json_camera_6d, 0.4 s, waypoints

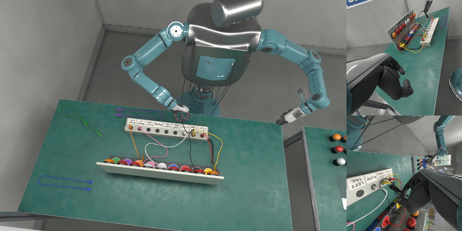R 49 38 1181, 5 84 54, 97 -17 18, 0, tips 19 40 107, 19 52 108, 7 45 62. L 609 22 1227, -22 23 95, 72 -62 31, 10, tips 18 -29 106, 18 -64 107, 7 -44 75. Base. Camera 1293, 3 -41 -91
{"right": {"position": [0.049, 0.038, 1.181], "rotation": [-0.247, -0.512, 0.823, 0.968, -0.175, 0.182], "gripper": 0.000, "thumb": [0.019, 0.040, 0.107], "index": [0.019, 0.052, 0.108], "middle": [0.007, 0.045, 0.062]}, "left": {"position": [0.609, 0.022, 1.227], "rotation": [-0.660, -0.751, 0.029, 0.720, -0.621, 0.310], "gripper": 0.010, "thumb": [0.018, -0.029, 0.106], "index": [0.018, -0.064, 0.107], "middle": [0.007, -0.044, 0.075]}, "base": [0.000, 0.000, 0.000]}

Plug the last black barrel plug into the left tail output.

{"right": {"position": [0.021, 0.070, 1.223], "rotation": [-0.235, -0.072, 0.969, 0.953, -0.211, 0.215], "gripper": 0.000, "thumb": [0.020, 0.055, 0.097], "index": [0.022, 0.039, 0.099], "middle": [0.007, 0.045, 0.063]}, "left": {"position": [0.609, 0.022, 1.227], "rotation": [-0.660, -0.751, 0.029, 0.720, -0.621, 0.309], "gripper": 0.010, "thumb": [0.018, -0.029, 0.107], "index": [0.017, -0.064, 0.107], "middle": [0.007, -0.044, 0.075]}, "base": [0.000, 0.000, 0.000]}
